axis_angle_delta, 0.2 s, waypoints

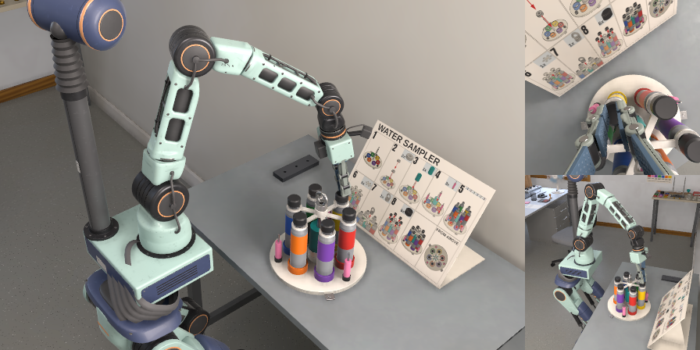R 471 -184 221, 21 -8 -97, -40 -92 -1, 14. Base. Camera -561 -1100 1264, 51 62 -59, 77 -64 0

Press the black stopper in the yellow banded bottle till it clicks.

position: 0.0 0.0 -0.6; rotation: 0.18 0.98 -0.01 0.6
base: 0.0 0.0 0.0
